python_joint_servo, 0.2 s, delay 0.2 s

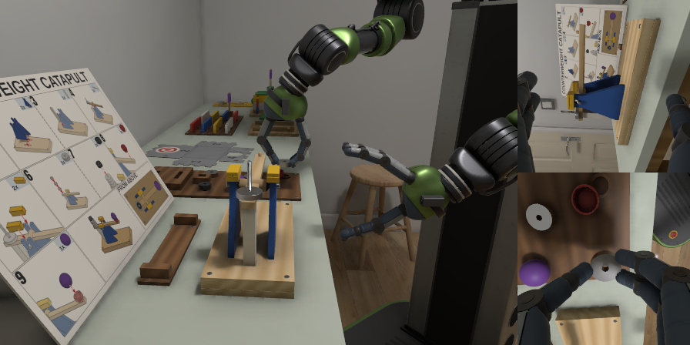R joints -12 -25 109 -35 -62 -117, 345 -223 836, 0 0 -100, -77 64 0, 22, tips 0 -20 145, 12 20 146, -12 19 146. L joints -26 -23 81 42 -15 -50, 394 7 838, 76 -64 -4, -3 2 -100, 126, tips 0 75 145, 12 -74 147, -12 -74 147. Torso joints 746. Base. Camera 868 399 1069, -56 -77 -31, -81 59 0
right.servo_j([-0.207, -0.431, 1.898, -0.615, -1.074, -2.044])
right.gripper.move(0.022)
right.move_thumb(0.000, -0.020, 0.145)
right.move_index(0.012, 0.020, 0.146)
right.move_middle(-0.012, 0.019, 0.146)
left.servo_j([-0.461, -0.399, 1.420, 0.729, -0.266, -0.873])
left.gripper.move(0.126)
left.move_thumb(0.000, 0.075, 0.145)
left.move_index(0.012, -0.074, 0.147)
left.move_middle(-0.012, -0.074, 0.147)
torso.move(0.746)
base.move(0.000, 0.000, 0.000)

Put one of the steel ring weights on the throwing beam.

right.servo_j([-0.343, -0.264, 2.020, -0.601, -1.390, -2.101])
right.gripper.move(0.007)
right.move_thumb(0.000, -0.010, 0.142)
right.move_index(0.012, 0.012, 0.144)
right.move_middle(-0.012, 0.011, 0.144)
left.servo_j([-0.460, -0.399, 1.420, 0.733, -0.266, -0.877])
